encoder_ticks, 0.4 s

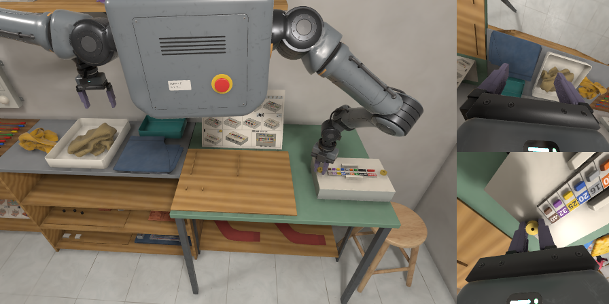R joints -33 53 -2 97 -52 -35 -70, 200 -463 81, 0 0 -100, -59 -80 0, 24. L joints -12 102 -5 128 -69 -1 129, 310 436 378, 0 0 -100, 0 100 0, 94. Torso joints 742. Base. Camera -668 -65 926, 77 0 -64, -2 -100 -3
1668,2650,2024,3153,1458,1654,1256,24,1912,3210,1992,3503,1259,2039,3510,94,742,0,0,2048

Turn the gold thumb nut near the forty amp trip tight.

1662,2529,2149,3144,1387,1579,1658,0,1913,3210,1992,3503,1259,2039,3511,94,741,0,0,2048
